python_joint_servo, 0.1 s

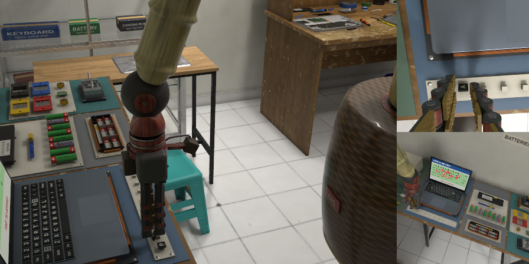R joints 5 32 38 91 0 20 -12, 557 -46 42, 0 0 -100, 12 -99 0, 20. Torso joints 380. Base. Camera 598 672 628, -16 -87 -47, -98 18 1
arm.servo_j([0.088, 0.551, 0.655, 1.584, -0.003, 0.341, -0.210])
arm.gripper.move(0.020)
torso.move(0.380)
base.move(0.000, 0.000, 0.000)

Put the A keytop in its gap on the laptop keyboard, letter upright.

arm.servo_j([0.087, 0.558, 0.657, 1.580, -0.004, 0.337, -0.209])
